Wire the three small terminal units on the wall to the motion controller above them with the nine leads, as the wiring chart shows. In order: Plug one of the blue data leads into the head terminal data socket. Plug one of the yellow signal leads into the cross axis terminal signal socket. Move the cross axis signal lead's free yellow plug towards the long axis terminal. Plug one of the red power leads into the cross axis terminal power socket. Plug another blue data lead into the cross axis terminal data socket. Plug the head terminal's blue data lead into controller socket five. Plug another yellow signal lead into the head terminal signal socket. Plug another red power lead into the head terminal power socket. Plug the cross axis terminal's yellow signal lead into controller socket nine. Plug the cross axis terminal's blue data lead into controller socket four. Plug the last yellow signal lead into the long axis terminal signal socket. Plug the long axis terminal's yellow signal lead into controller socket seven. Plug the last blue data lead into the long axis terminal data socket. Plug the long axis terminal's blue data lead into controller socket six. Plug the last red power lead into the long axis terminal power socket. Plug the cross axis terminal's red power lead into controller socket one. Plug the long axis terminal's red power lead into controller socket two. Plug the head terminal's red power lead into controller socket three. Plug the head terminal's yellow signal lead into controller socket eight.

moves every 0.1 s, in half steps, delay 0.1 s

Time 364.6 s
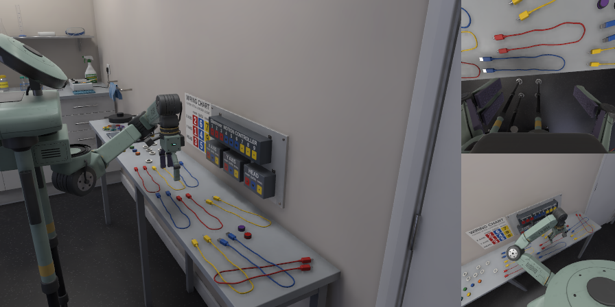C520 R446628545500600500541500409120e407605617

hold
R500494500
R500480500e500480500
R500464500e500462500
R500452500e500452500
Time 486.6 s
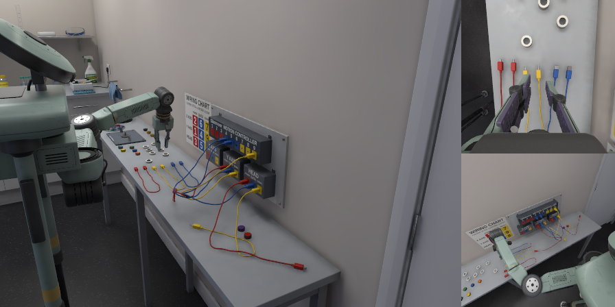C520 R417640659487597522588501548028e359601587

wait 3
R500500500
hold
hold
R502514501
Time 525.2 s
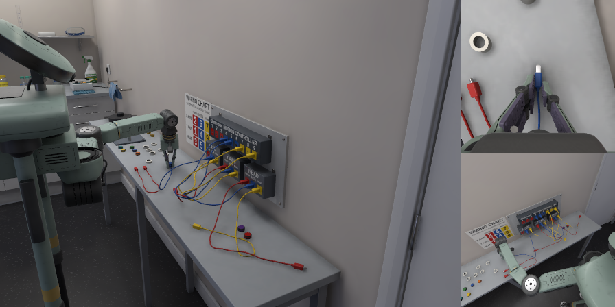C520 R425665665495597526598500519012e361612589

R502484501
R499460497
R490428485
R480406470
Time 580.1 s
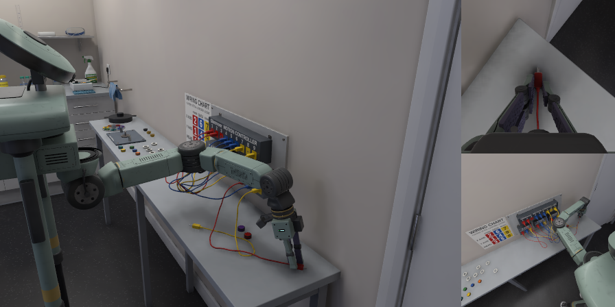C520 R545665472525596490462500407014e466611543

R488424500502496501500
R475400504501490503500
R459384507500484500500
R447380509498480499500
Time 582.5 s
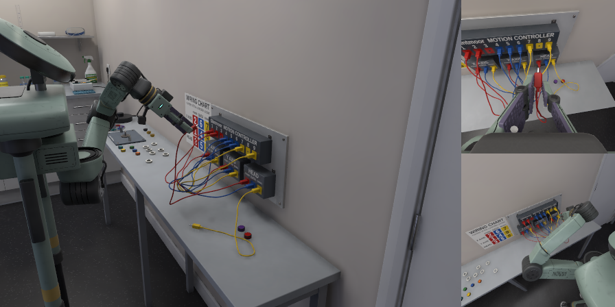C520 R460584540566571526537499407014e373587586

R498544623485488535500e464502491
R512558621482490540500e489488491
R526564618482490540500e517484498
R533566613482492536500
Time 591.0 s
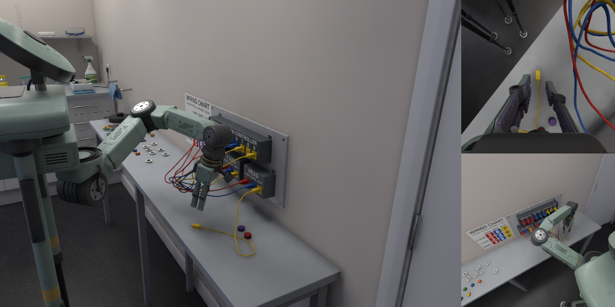C520 R473645524476597510536500593028e420585578

R499572502
R500566500
R500552500500500500500
R498542499
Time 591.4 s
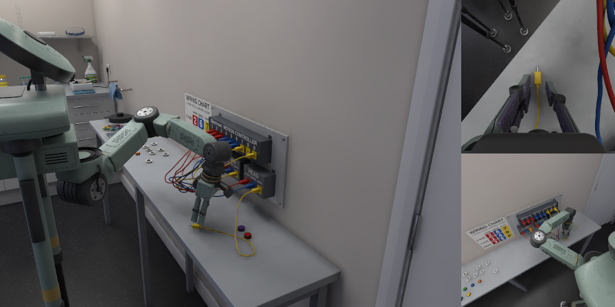C520 R473659524476597509534500594028e421591580

R500530500
R500518500
R500508500
hold
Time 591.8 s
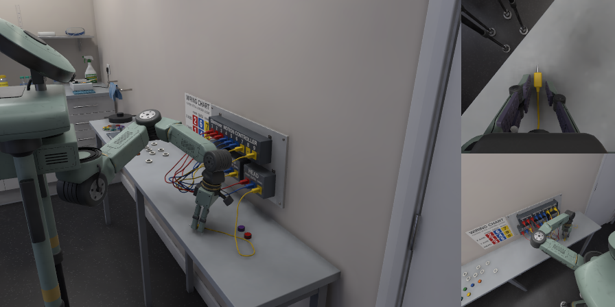C520 R473665524476597509534500594028e423594581

hold
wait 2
R500502500500500500472
hold
hold
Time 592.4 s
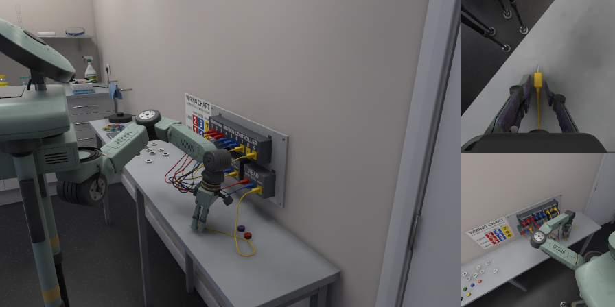C520 R473665524476597508534501594025e422594581

hold
hold
hold
hold
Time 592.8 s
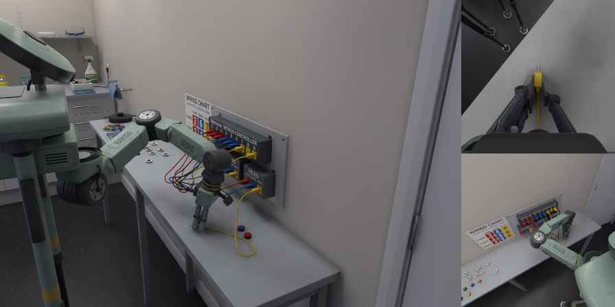C520 R473665524476597508534500594014e422594581

hold
hold
hold
R500484500
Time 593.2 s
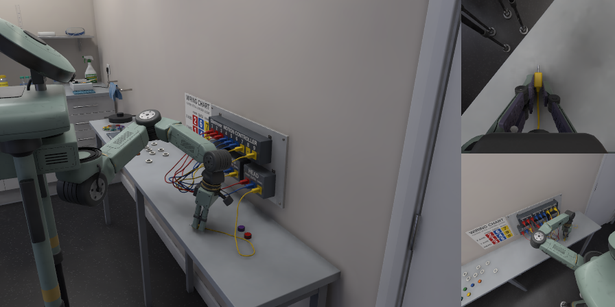C520 R473665524476597508534500594014e422594581

R498464499500504500500
R492440493500520500500
R484428488500540500500
R477428485500558500500
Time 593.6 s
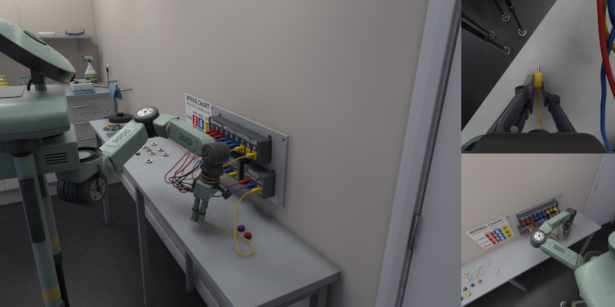C520 R472656523477597510543500590014e421591580

R472444484500568500500
R473458487500576500500
R474466490502576501500
R477470492503574504500
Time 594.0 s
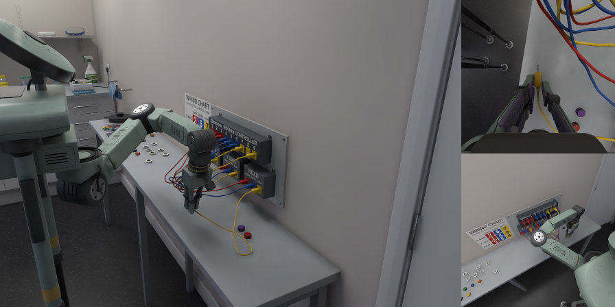C520 R466645520486597520581499559014e420588579

R480470495503576502500
R485472498505574503500e484484500
R486472504508574502500e477480501
R492468507509572500500e476490505
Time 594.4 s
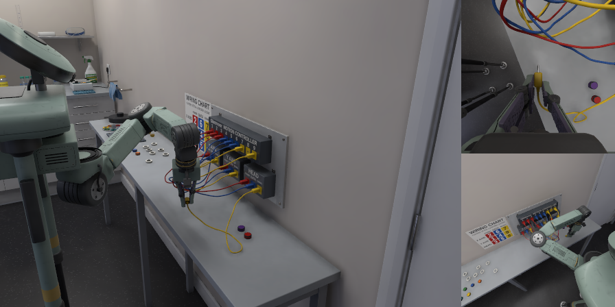C520 R462639520498596528600500509014e418587580

R498462512510574499500e464486507
R505454519513574498500e460490510
R511444525515574494500e447492514
R522428531511572492500e437496515
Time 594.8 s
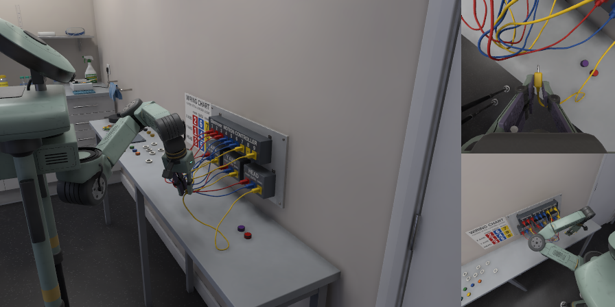C520 R462630523516593532590500457014e411584581

R532412536510570494500e431490512
R548400541504562497500e458500509
R563404542499548502500e497510505
R585428550490534513500e525502496
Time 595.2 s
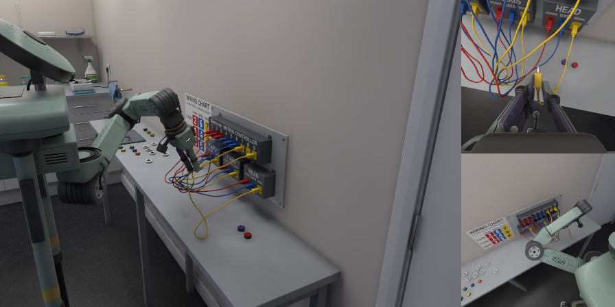C520 R470611530532591525562500421014e400584584

R598460555488522521500e537482484
R598490555489512519500e544484483
R588508547494506510500
R571516537
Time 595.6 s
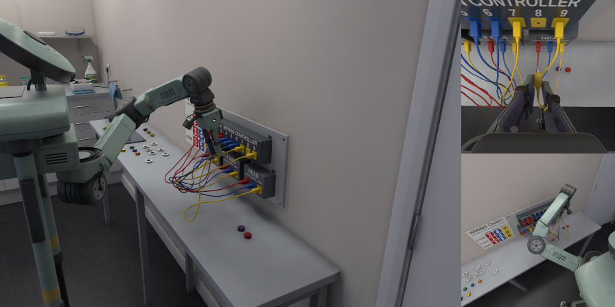C520 R488604541523596513549500413014e407582582

R557514530500500500500
R538508522
R526504515
R512502507
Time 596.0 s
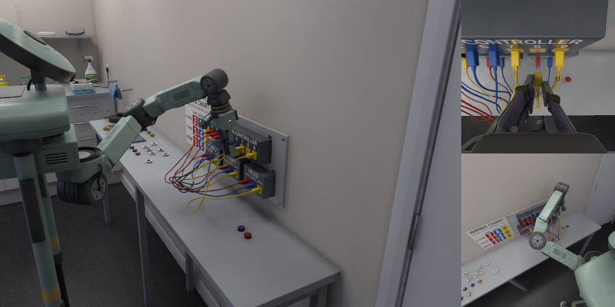C520 R499606547522597512549500413014e413584580

hold
hold
hold
hold
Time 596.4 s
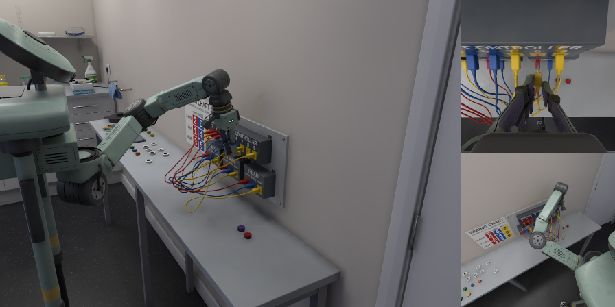C520 R500606547523597513549500413014e414584580

R509500505500498500500
R516500509500496500500
R517500510
R516500509
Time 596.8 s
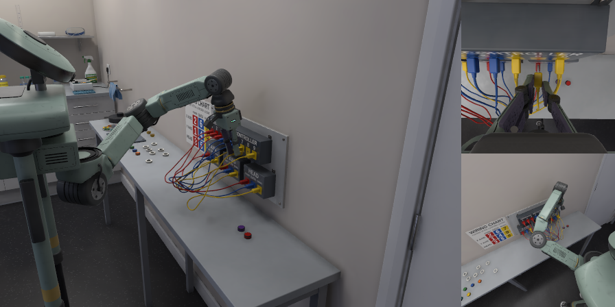C520 R502606548522597513550500414014e415584580

R513500510
R512500507
R509500505
R505500503
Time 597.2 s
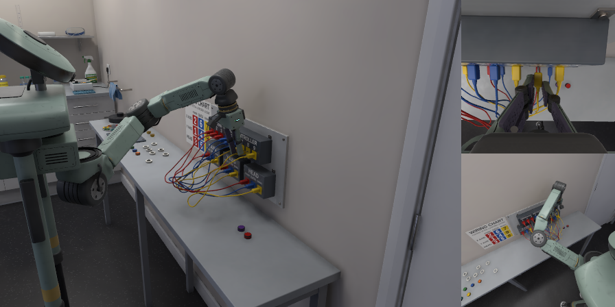C520 R504606550522597513550500414014e417584579

hold
R503500502
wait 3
R512500507502500497500
R521502512
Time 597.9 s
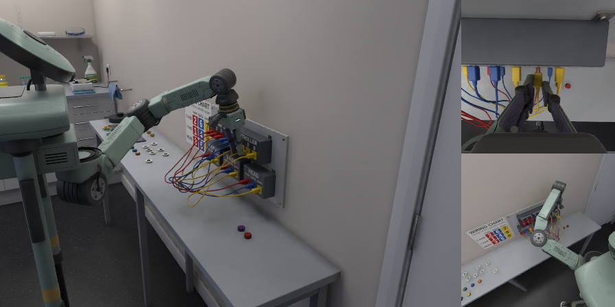C520 R505606550522597513550500414014e417584579

R519502511502500497500
R516502509
hold
hold
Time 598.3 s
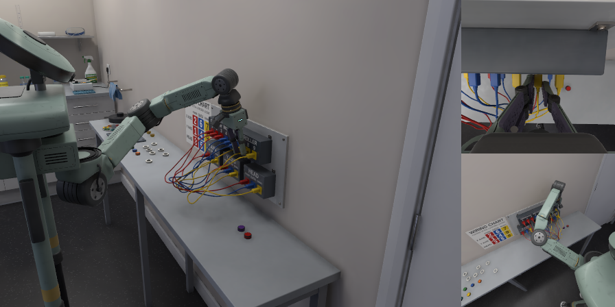C520 R507606551522597513550500414014e418584578

hold
R503500502501500498500
R498500499500500500500
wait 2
R498500499500500500514
